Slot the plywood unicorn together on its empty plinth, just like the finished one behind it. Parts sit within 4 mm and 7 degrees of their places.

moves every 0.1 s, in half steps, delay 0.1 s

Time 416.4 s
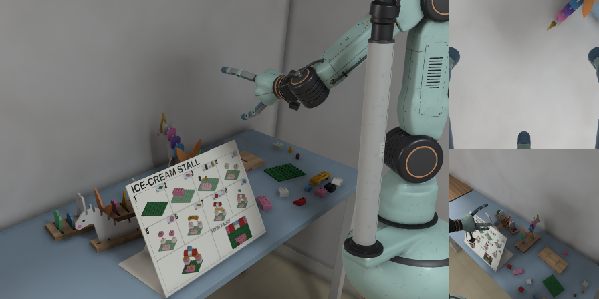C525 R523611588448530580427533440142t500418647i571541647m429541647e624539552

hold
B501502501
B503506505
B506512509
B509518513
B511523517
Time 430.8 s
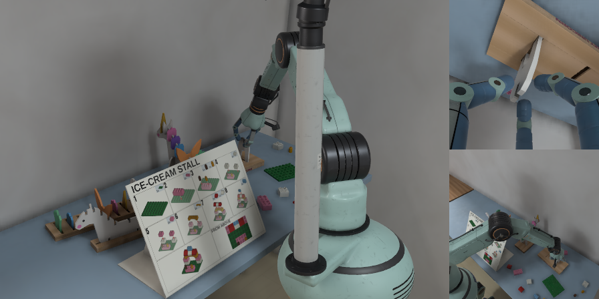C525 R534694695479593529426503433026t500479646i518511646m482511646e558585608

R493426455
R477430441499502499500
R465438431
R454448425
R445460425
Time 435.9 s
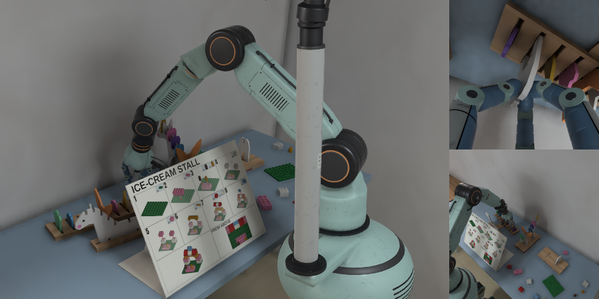C525 R443699607481594527420501440000t500489646i506505645m496504646e512576565

R507418504
R512404510
R521400522
R532406533499498499500
R543410545
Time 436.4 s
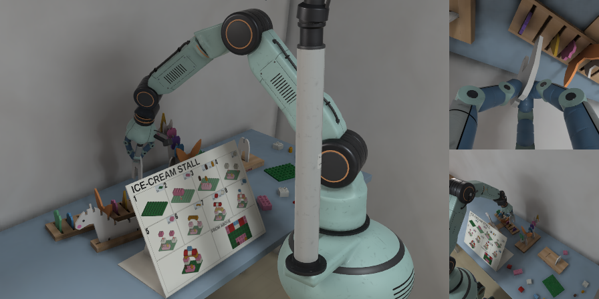C525 R446675611481594527420501440000t500489646i506505644m496505646e524563562

R550420549500498500500
R557430556
R561440561500498500500
R565446568
R568456571501498499500
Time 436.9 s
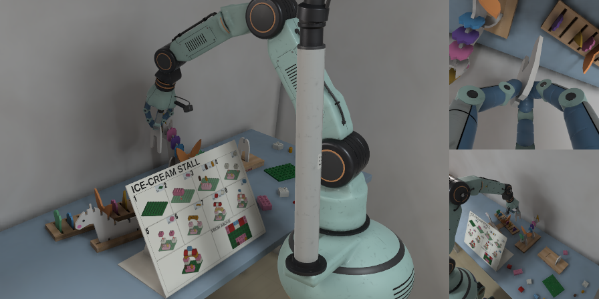C525 R463653628480594526421500438000t500489646i506505644m496505646e538555564

R569466572501498499500
R570474574500498500500
R573482577500498500500
R575490578501498499500
R576502577501498499500
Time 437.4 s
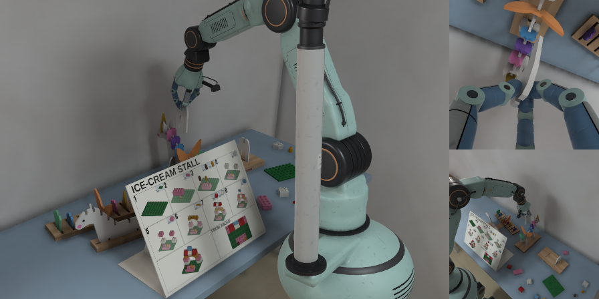C525 R481647647479594526423500436000t500489646i506505644m496505646e546554569

R572512575500498500500
R572526575500498500500
R569538572501498499500
R565548568501498499500
R559560562
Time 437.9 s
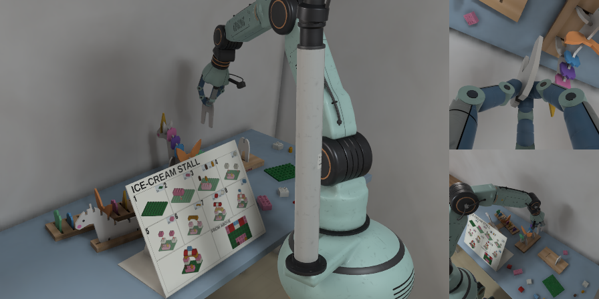C525 R502655669479594525425500434000t500489646i506505644m496505646e549559581

R553574555500498500500
R546586548
R537594539503498500500
R528598529
R518598519
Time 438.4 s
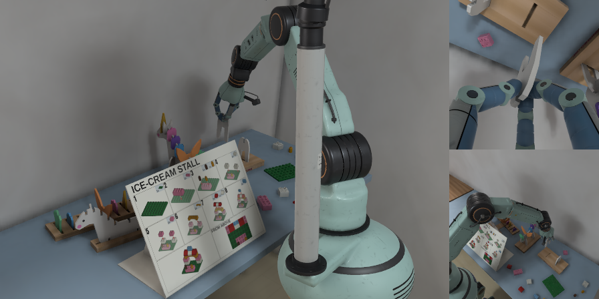C525 R513676680478594525426500433000t500489646i506505644m496505646e550571596

R512594513500500500500
R507574507
R503556500
R500532497
R500510500
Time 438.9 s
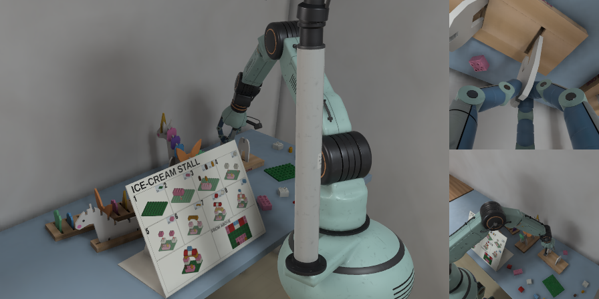C525 R515697683478594525426500433000t500489646i506505644m496505646e549581603

hold
hold
R501506499500502497500
R503510497502502496500
R503514497
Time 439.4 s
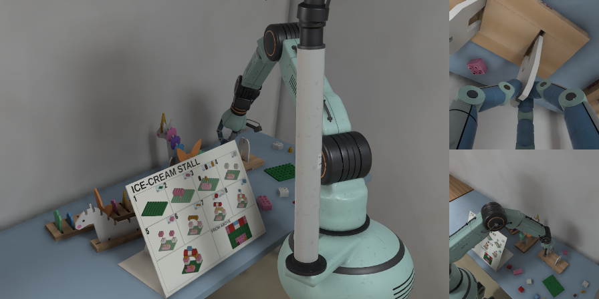C525 R515698683479594526425502434000t500489646i506505644m496505646e548581603

R501514499
R500514500
R500512500
hold
R500502500
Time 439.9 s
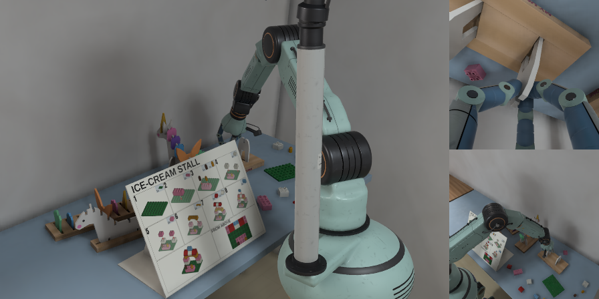C525 R516701682480594526425502434000t500489646i505505644m496505646e548583604

hold
hold
Rt500514492i483489488m517489487
R499498499t500499500i499500500m501500500
Rt500498500i502501500m498501500
Rt500497500i503502500m497502500
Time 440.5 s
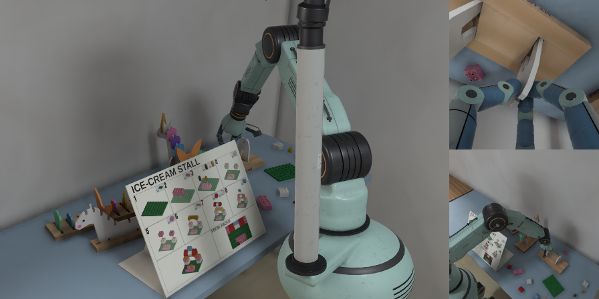C525 R516701682480594526425502434004t500487646i507506645m494506647e548583604

Rt500491500i508504500m489506500
Rt500490500i509504501m489505500
Rt500494500i508503501
Rt500499500i505502501
Rm498500500
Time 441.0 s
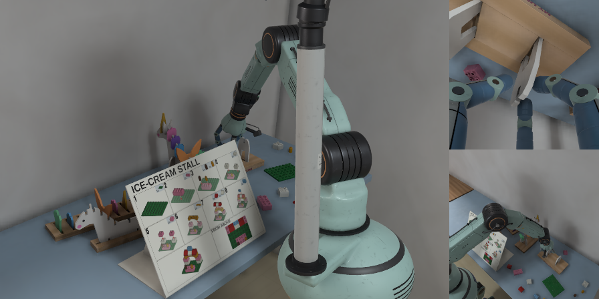C525 R516701682480594526425502434025t500478646i517510646m483511646e548583604

hold
Rm499500500
Ri501500500
hold
hold
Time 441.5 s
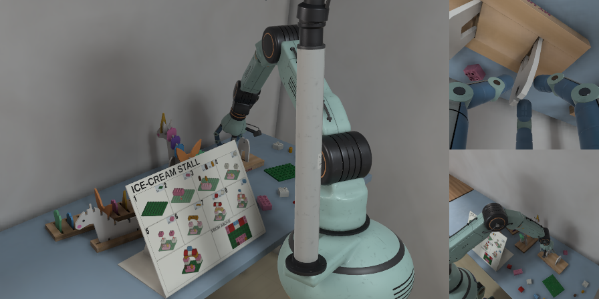C525 R516701682480594526425502434026t500478646i518510646m482511646e548583604

R504476493
R509448483
R509424469499498499500
R504418458499494499500
R489422442497488497500
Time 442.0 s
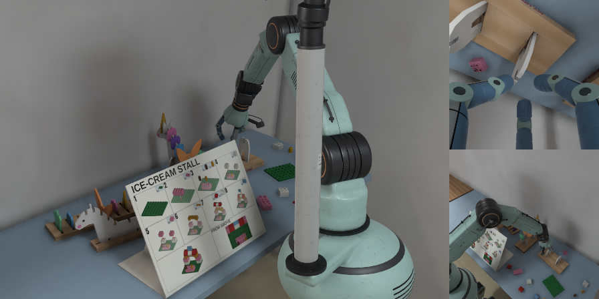C525 R517684674480595525427503431027t500478646i518510646m482511646e550571596

R476434429494484497500
R462448420494478497500
R454460417496474496500
R448472414494472494500
R447480415494470494500
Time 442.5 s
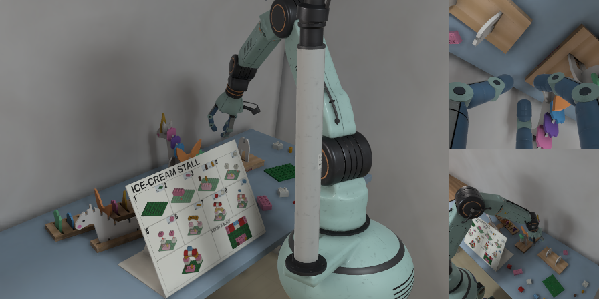C525 R505673652479596517445503417027t500478646i518510646m482511646e549559580

R444486415494466494500
R441490418493464493500
R441494421493464493500
R442500422494464494500
R445502425496466493500
